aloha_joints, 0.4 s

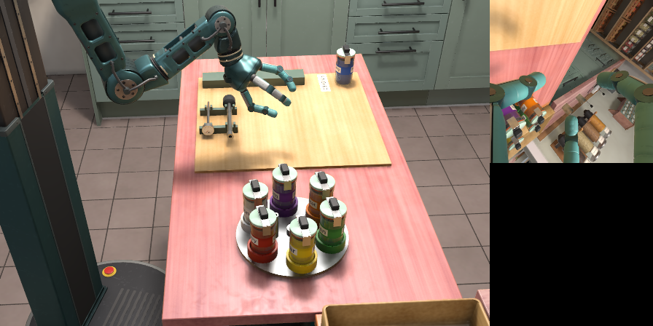R joints -33 10 112 -13 -109 26, 515 166 176, 83 -4 -55, 55 8 83, 70, tips 0 -43 152, 37 22 153, -37 21 152. Torso joints 812. Base. Camera 721 -1075 962, -19 77 -61, 97 23 -2
[-0.568, 0.170, 1.947, -0.233, -1.907, 0.445, 0.47, 0.000, -0.043, 0.152, 0.037, 0.022, 0.153, -0.037, 0.021, 0.152, 0.812, 0.000, 0.000, 0.000]

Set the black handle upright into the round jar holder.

[-0.804, 0.269, 1.842, -0.103, -1.901, 1.173, 0.47, 0.000, -0.043, 0.152, 0.037, 0.021, 0.153, -0.037, 0.021, 0.152, 0.812, 0.000, 0.000, 0.000]
